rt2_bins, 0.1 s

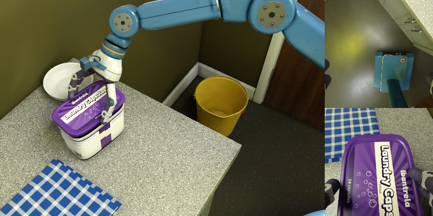R 761 -348 1060, 51 31 -80, 57 -82 4, 100, tips 0 -62 146, 12 48 147, -12 62 146. L 547 225 1242, 0 0 -100, 0 -100 0, 126, tips 0 75 145, 12 -74 147, -12 -74 147. Camera 723 307 1833, -14 -61 -78, -98 20 2

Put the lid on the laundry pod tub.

0 128 128 124 128 128 128 82 128 128 128 128 128 128 128 128 128 128 128 128 128 128 128 0 128 128 128 128 128 128 128 128 128
